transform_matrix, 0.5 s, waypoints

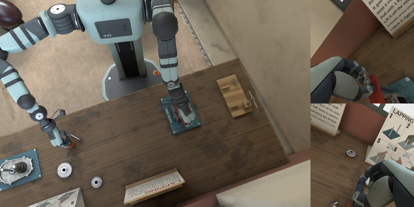R 537 -285 113, 0 37 -93, 100 -2 -1, 0, tips 14 33 90, 17 42 91, 6 37 57, -8 35 51. L 517 261 144, -1 1 -100, -88 -48 1, 15, tips 14 -27 105, 20 -58 106, 5 -50 106, -8 -34 55. Base. Camera 802 116 1335, -31 2 -95, 12 99 -2
right matrix: 0.020 1.000 -0.001 0.537 0.928 -0.018 0.372 -0.285 0.372 -0.008 -0.928 0.113; gripper: 0.000; thumb: 0.014 0.033 0.090; index: 0.017 0.042 0.091; middle: 0.006 0.037 0.057; ring: -0.008 0.035 0.051
left matrix: 0.475 -0.880 -0.012 0.517 -0.880 -0.475 0.005 0.261 -0.010 0.008 -1.000 0.144; gripper: 0.015; thumb: 0.014 -0.027 0.105; index: 0.020 -0.058 0.106; middle: 0.005 -0.050 0.106; ring: -0.008 -0.034 0.055
base: 0.000 0.000 0.000

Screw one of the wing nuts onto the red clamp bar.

right matrix: 0.020 1.000 -0.001 0.538 0.928 -0.018 0.372 -0.284 0.372 -0.009 -0.928 0.113; thumb: 0.015 0.036 0.089; index: 0.017 0.040 0.090
left matrix: -0.540 -0.841 -0.010 0.519 -0.842 0.540 0.004 0.262 0.002 0.010 -1.000 0.143; gripper: 0.000; thumb: 0.014 -0.042 0.098; index: 0.019 -0.047 0.103; middle: 0.005 -0.043 0.101; ring: -0.008 -0.034 0.052
